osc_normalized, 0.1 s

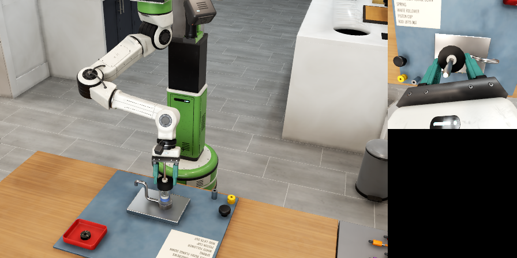R 806 233 133, 33 9 -94, 26 -97 0, 57. Base. Camera 1951 704 1078, -82 -27 -51, -32 95 2

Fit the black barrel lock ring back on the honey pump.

[-0.001, 0.010, 0.000, 0.000, 0.000, -0.188, -0.01, 0.000, 0.000, 0.000]
